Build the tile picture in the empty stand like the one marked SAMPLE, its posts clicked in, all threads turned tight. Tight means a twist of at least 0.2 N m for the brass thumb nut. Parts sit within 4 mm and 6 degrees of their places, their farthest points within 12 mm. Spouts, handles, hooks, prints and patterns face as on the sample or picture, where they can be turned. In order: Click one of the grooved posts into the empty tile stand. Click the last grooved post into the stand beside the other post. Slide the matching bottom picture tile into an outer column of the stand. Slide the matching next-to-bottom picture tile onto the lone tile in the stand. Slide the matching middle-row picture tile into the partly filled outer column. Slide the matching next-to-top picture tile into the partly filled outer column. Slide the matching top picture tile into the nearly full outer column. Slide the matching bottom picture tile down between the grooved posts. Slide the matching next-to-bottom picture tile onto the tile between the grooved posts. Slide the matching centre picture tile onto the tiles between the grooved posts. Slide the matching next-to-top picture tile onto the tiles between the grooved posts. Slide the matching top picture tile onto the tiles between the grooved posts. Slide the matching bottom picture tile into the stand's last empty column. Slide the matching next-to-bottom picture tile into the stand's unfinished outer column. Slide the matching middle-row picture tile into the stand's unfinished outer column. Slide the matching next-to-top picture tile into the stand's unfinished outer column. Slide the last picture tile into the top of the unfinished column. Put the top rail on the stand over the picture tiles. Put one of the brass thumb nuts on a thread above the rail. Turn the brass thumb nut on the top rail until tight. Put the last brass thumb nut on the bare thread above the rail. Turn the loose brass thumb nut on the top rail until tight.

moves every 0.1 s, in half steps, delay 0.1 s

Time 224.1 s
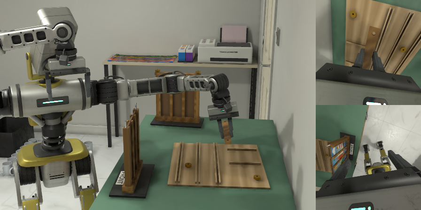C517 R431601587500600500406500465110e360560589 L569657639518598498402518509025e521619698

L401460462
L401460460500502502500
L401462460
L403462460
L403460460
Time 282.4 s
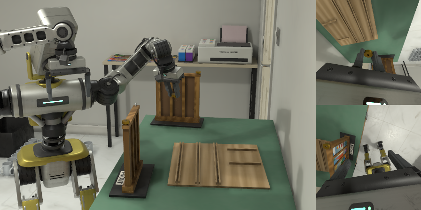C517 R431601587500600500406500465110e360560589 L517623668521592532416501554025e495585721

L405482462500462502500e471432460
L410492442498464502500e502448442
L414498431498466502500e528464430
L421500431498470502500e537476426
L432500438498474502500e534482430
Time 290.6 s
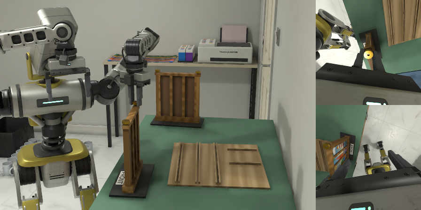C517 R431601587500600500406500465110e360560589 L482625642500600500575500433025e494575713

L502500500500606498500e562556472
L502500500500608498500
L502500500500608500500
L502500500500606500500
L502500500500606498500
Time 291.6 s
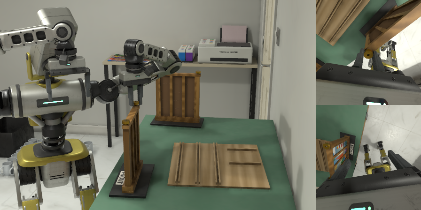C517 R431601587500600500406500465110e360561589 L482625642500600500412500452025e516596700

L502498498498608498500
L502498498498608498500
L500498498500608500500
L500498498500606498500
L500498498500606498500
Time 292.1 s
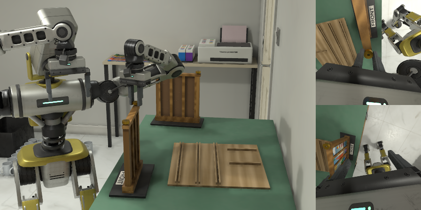C517 R431601587500600500406500465110e360561589 L482625642500600500418500557025e518599697

L500498498500608500500
L500498498500608500500
L500498498500608498500
L500498500500608500500
L500498500500608500500
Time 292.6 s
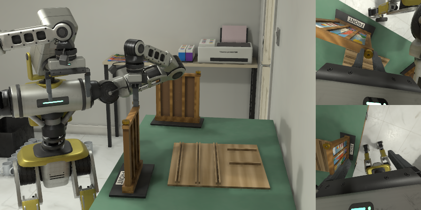C517 R431601587500600500406500465110e360561589 L482625642500600500495500600025e519601696

L500498500500608500500
L500498500500608500500
L500498500500608498500
L500498500500608498500
L500498500500606500500
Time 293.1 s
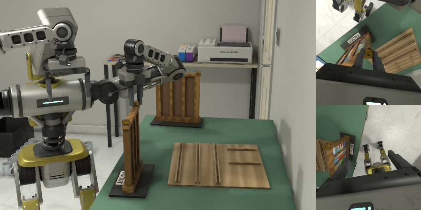C517 R431601587500600500406500465110e360561589 L482625642500600500587500549025e520602695

L500498500500606500500
L500498500500600498500
L502498500500564500500
L502498500500524500500
hold
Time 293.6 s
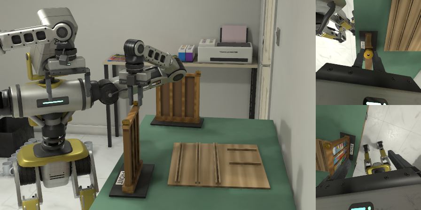C517 R431601587500600500406500465110e360561589 L482625642500600500594500465025e520602694

hold
hold
L502498500500498498510
L502498500500498498508
hold
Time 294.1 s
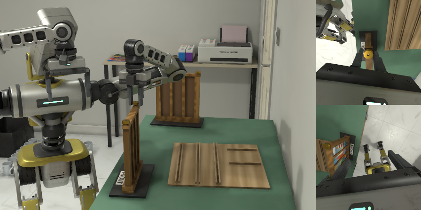C517 R431601587500600500406500465110e360561589 L482625642500600500593500463030e520602694

hold
L498500500500492500500
L500500500500456502500
L500500500500418502500e502504498
L500500500500400500500
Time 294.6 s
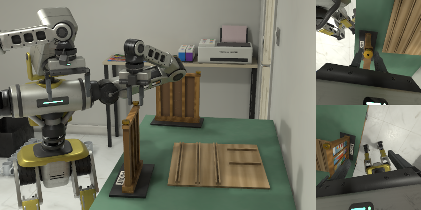C517 R431601587500600500406500465110e360561589 L482624642500600500599500485033e520602694

L500500500500396500500
L500500500500394500500
L500500500500396500500
L500500500500396500500
L500500500500396500500
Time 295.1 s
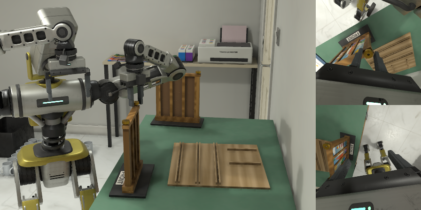C517 R431601587500600500406500465110e360560589 L482624642500600500568500573033e520601695

L500500500500396500500
L500500500498394500500
L500500500498394500500e500502502
L500500500500396502500
L500500500500396502500
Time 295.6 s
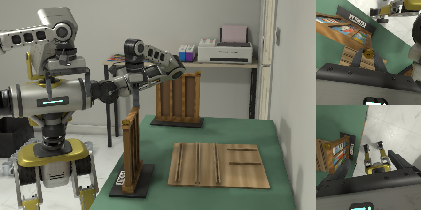C517 R431601587500600500406500465110e360560589 L482625642500600500476501597033e519600696

L500500500500396500500
L500500500500396500500
L500500500500396500500
L500500500500396500500
L500500500500394500500e496494506
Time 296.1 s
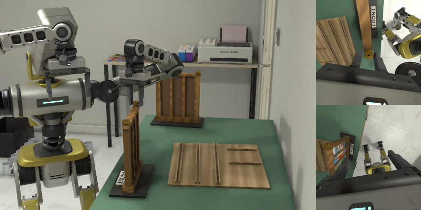C517 R431601587500600500406500465110e360560589 L482625642500600500410500544033e518599698

L500500500500394500500
L500500500500396500500
L500498500500396500500
L498498500500396500500e478470525
L500500500500396500500e470464532
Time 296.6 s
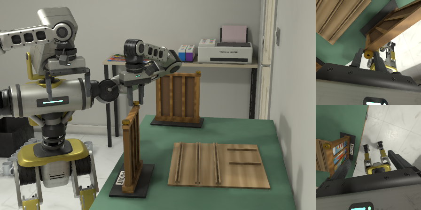C517 R431601587500600500406500465110e360560589 L482624642500600500419500441033e516595701

L500500500498396500500
L500500500498396500500
L500500500500396500500
L500500500500396502500
L498500500500396502500
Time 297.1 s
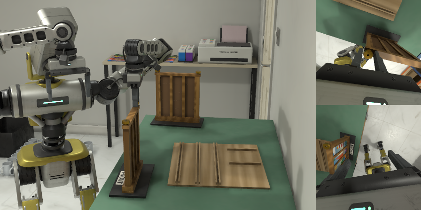C517 R431601587500600500406500465110e360560589 L482625642500600500504500400033e506585709

L500500500500396500500e451456519
L500500500500396500500
L500500500500396500500e445458514
L500498500500404500500e450466507
L500498500500440500500
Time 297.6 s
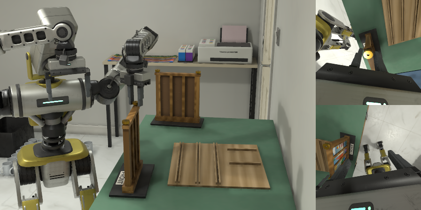C517 R431601587500600500406500465110e360560589 L482625642500600500585499448033e491572714

L500500500500478500500
hold
L500500500500502500467
L500500500
hold
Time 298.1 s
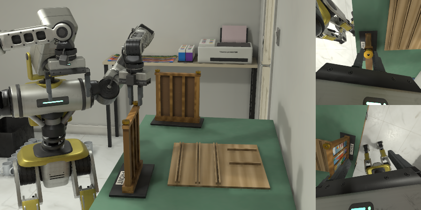C517 R431601587500600500406500465110e360560589 L482624642500600500593500464026e487569714

hold
L500500500500506500500
L500500500500544500500
L500500500500584500500
L502500500500600500500
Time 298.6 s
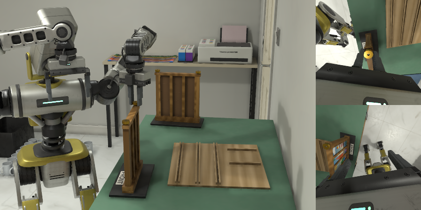C517 R431601587500600500406500465110e360560589 L482624642500600500587500451025e490571714

L502500500500604500500e569556480
L502500500500604500500
L502500500500604500500
L502500500500604498500
L502500500500604498500
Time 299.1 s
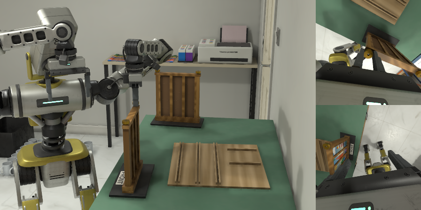C517 R431601587500600500406500465110e360560589 L482624642500600500500500400025e506585708

L502500500500604500500
L502500498500604500500
L502500498500604498500
L502500498500604498500
L502500498500604500500
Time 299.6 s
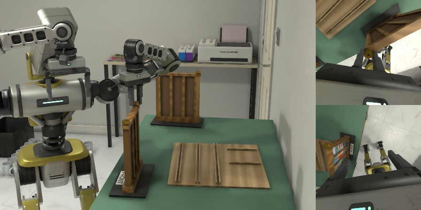C517 R431601587500600500406500465110e360560589 L482625642500600500423500437025e515594702

L502500498500604500500
L502500498498604498500
L502500498498604498500
L502500498500604500500
L500500498500604498500
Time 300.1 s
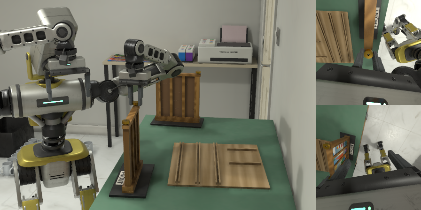C517 R431601587500600500406500465110e360560589 L482625642500600500408500538025e518599698

L500500498500604498500
L500500498500606500500
L500498498500606500500
L500498498500604498500
L500498498500604500500
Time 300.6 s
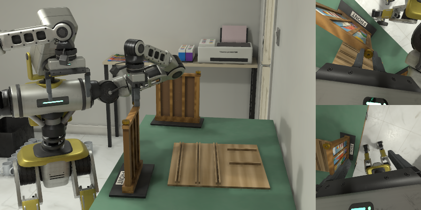C517 R431601587500600500406500465110e360560589 L482625642500600500481500598025e519600696

L500498500500604500500
L500498500500604500500
L500498500500606500500
L500498500500606500500
L500498500500604500500
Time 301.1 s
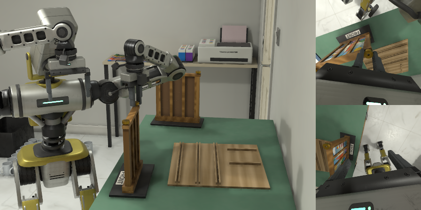C517 R431601587500600500406500465110e360560589 L482625642500600500564500577025e519601695

L500498500500604500500
L500498500498604500500
L500498500498604500500
L500498500500598498500
L502498500500562498500
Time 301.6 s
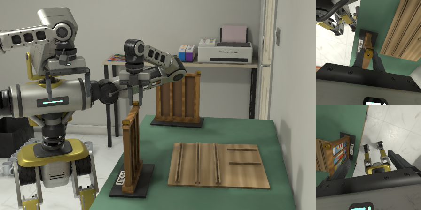C517 R431601587500600500406500465110e360560589 L482625642500600500598500481025e520602694

hold
L502498500500504500500
hold
hold
hold
hold
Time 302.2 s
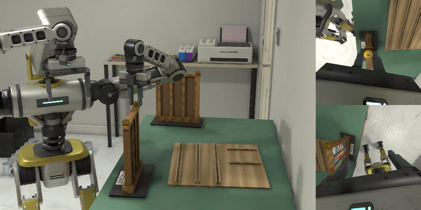C517 R431601587500600500406500465110e360560589 L482625642500600500593500463025e520602694

L502498500500498498510
L502498500500498498508
hold
hold
L498500500500484500500
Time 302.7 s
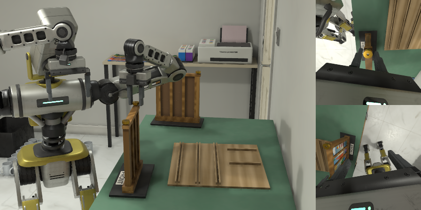C517 R431601587500600500406500465110e360560589 L482624642501600500593499464033e520602694

L500500500500444502500e502504496
L500500500500410502500
L500502500500396500500
L500500500500396500500
L500500500500396500500
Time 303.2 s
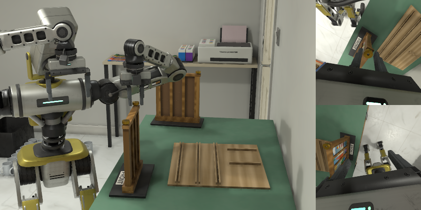C517 R431601587500600500406500465110e360560589 L482625642500600500596500529033e520602694

L500500500500394500500
L500500500500394500500
L500500500500396502500
L500500500498396502500
L500500500500396500500e500500502
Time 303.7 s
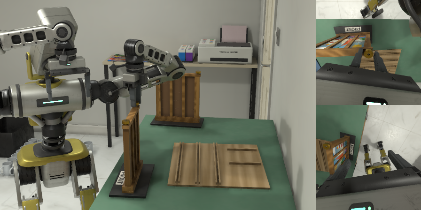C517 R431601587500600500406500465110e360560589 L482625642500600500529500596033e519601695

L500500500500396500500
L500500500500396500500
L500500500500396500500
L500500500500394500500
L500500500500394500500
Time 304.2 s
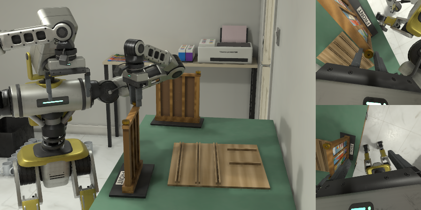C517 R431601587500600500406500465110e360560589 L482625642500600500436500577033e519600696

L500500500500396500500
L500500500500396500500
L500498500498396500500e496496506
L500500500498396500500
L500500500500396500500
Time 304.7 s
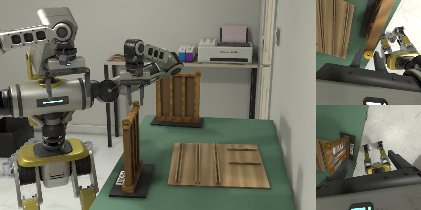C517 R431601587500600500406500465110e360560589 L482624642500600499401500490033e517597699

L500500500500396502500
L498500500500396502500e474468528
L500500500500396500500
L500498502500394500500
L500500500500396500500
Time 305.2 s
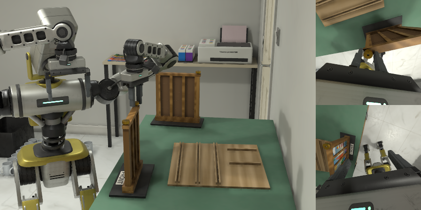C517 R431601587500600500406500465110e360560589 L482624642500600500453500412033e512591704

L500500500500396500500
L498500500500396500500
L500500500500396500500e447454523
L500500500500396502500e451460517
L500500500500396502500
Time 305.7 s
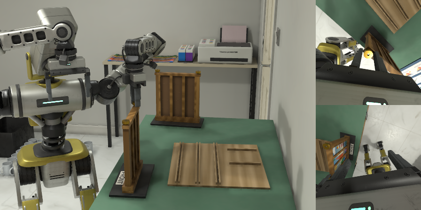C517 R431601587500600500406500465110e360560589 L482625642500600500539500408033e499578712

L500500500500396500500e445460512
L500498500500412500500
L500500500500452500500
L500500500
hold
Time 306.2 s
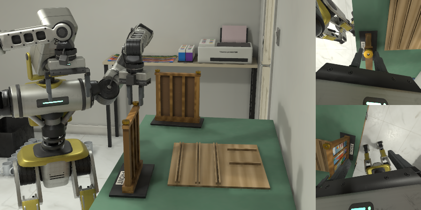C517 R431601587500600500406500465110e360561589 L482624642500600500593500464033e486569714

L500500500500502500467
hold
hold
hold
L500500500500516500500
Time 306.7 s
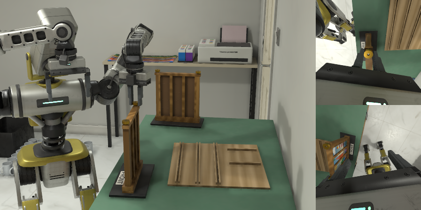C517 R431601587500600500406500465110e360561589 L482624642500600500593500464025e486569714

L500500500500556500500e548532495
L500500500500590500500
L500500500500604500500
L502500500500604500500
L502500500500604500500
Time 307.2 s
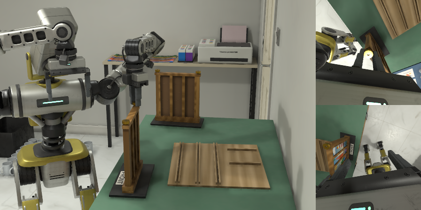C517 R431601587500600500406500465110e360560589 L482625642500600500558500419025e498578712

L502500500500604500500
L502500500500604500500
L502500500500604500500
L502500500500604500500
L502500498498604500500
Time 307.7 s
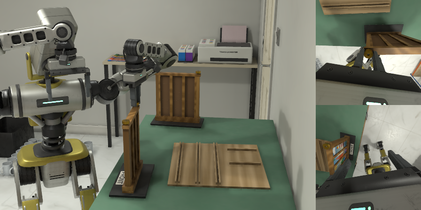C517 R431601587500600500406500465110e360560589 L482625642500600500456500410025e511590705

L502500498498604500500
L502500498500604500500
L502498498500604500500
L502498498498604500500
L502498498498604500500
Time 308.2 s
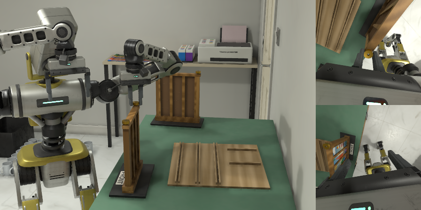C517 R431601587500600500406500465110e360560589 L482625642500600500401500487025e516596700

L502498498500604498500
L500498498500604498500
L500498498500604500500
L500498498498604500500
L500498498498604500500
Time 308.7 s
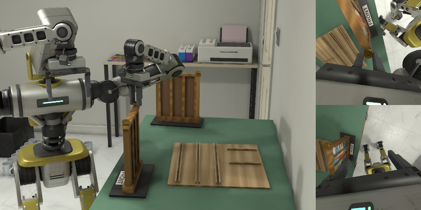C517 R431601587500600500406500465110e360560589 L482625642500600500433500575025e518599697

L500498498500606500500
L500498498500606498500
L500498500498604498500
L500498500500604500500
L500498500500604500500
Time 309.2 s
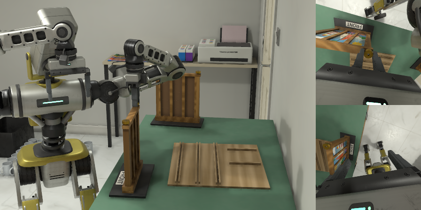C517 R431601587500600500406500465110e360560589 L482625642500600500516500599025e519601696

L500498500500604500500
L500498500500606500500
L500498500500606500500
L500498500500604498500
L500498500500604498500
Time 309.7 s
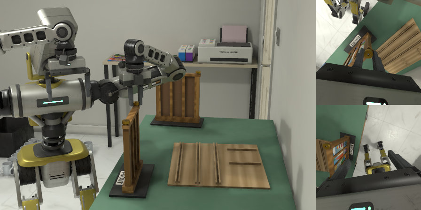C517 R431601587500600500406500465110e360560589 L482625642500600500595500533025e520602695

L500498500500604500500
L502498500500588500500
L502498500500550500500
hold
hold
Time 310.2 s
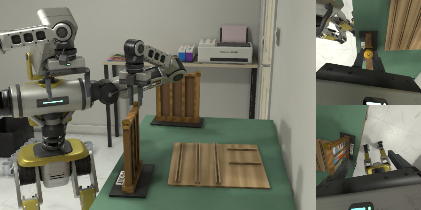C517 R431601587500600500406500465110e360560589 L482625642500600500593500464025e520602694

L502498500500498500510
L502498500500498500508
L500498500500496500500
L498500500500464500500e502502496
L500500500500424500500
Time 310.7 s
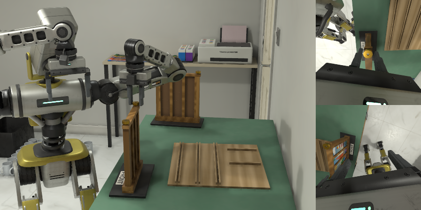C517 R431601587500600500406500465110e360560589 L482624642500600500595500467033e520602694

L500500500500402500500
L500500500500396500500
L500500500500394500500
L500500500500394500500
L500500500500396500500
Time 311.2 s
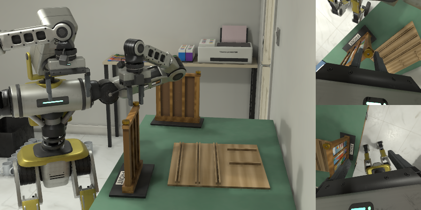C517 R431601587500600500406500465110e360560589 L482624642500600500583500556033e520602694

L500500500500396502500
L500500500498396502500
L500500500500396500500
L500500500500396500500e500500500
L500500500500394500500
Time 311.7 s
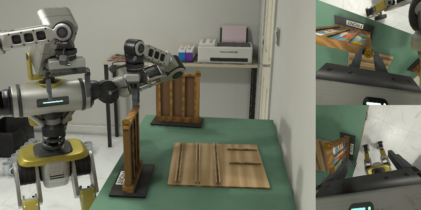C517 R431601587500600500406500465110e360560589 L482624642500600500500500600033e519600696

L500500500500394500500
L500500500500396500500
L500500500500396500500
L500500500500396500500
L500500500498396500500
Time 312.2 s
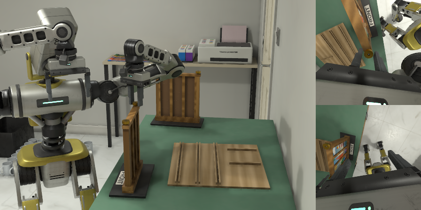C517 R431601587500600500406500465110e360561589 L482624642500600500422500563033e518599697

L500500500498396500500
L500500500500396502500
L500500500500396502500e493490508
L500500500500394500500
L500500500500394500500e476468526
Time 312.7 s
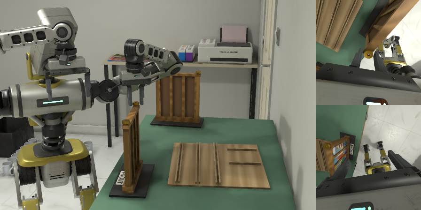C517 R431601587500600500406500465110e360560589 L482625642500600499408500462033e516597700

L498500500500396500500
L498498500500396500500
L500500500500396500500
L500500500500396500500
L500500500500396502500
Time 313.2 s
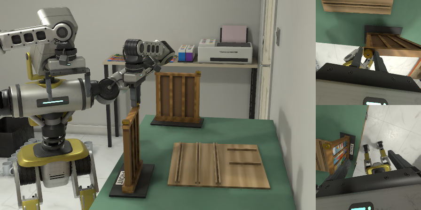C517 R431601587500600500406500465110e360560589 L482625642501600500481500402033e508587707

L500500500500396502500
L500500500500396500500e451460519
L500500500500396500500
L500500500500396500500e449460513
L500498500500400500500e456468509
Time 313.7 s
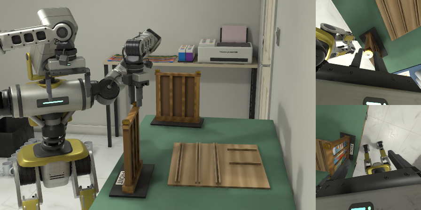C517 R431601587500600500406500465110e360561589 L482625642500600500564500423033e494575713

L500500500500432500500e478484503
L500500500500472500500
hold
L500500500500502500467
hold
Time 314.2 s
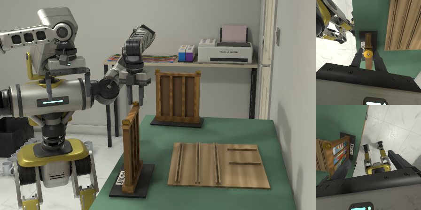C517 R431601587500600500406500465110e360560589 L482624642500600500593500464028e488570714

hold
hold
L500500500500502500500
L500500500500536500500
L500500500500578500500
L500500500500602500500
